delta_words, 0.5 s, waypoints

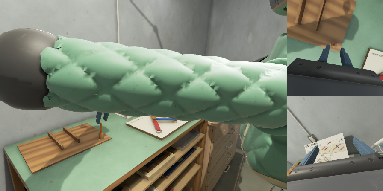R 202 163 1365, -92 7 40, 40 23 89, 110. L -205 349 785, -27 94 21, 62 0 79, 34. Camera 1345, 0 28 96, 100 0 0

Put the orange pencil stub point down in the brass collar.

R down 1 away 1 L left 10 down 36 away 10 tipaway 1 tipleft 1
